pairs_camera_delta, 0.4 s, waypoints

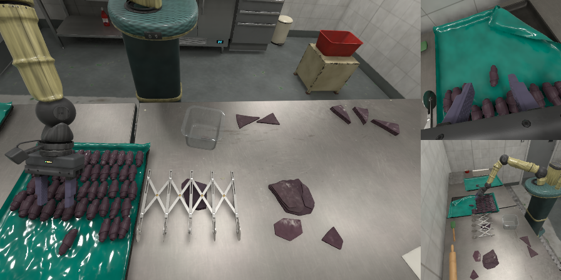R -389 153 495, -11 99 13, -99 -10 -4, 55. Camera 670, 9 -61 -79

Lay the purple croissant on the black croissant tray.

done
